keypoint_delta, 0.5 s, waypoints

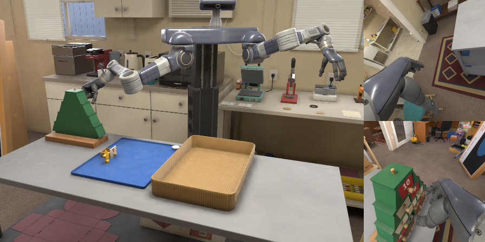R -503 440 1645, -13 82 -56, -97 1 25, 38, tips 15 11 124, 15 84 125, 6 43 74, -10 40 66, -22 39 59. L 735 293 1588, 0 100 0, -32 0 95, 96, tips 15 12 123, 21 -106 124, 4 -106 125, -13 -107 122, -28 -104 102. Base. Camera 629, 0 32 95, 100 0 0

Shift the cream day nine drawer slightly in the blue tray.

R588523471466513522499524564t500500500i500500500m500500500r500500500l500500500 L501500499 B500500500
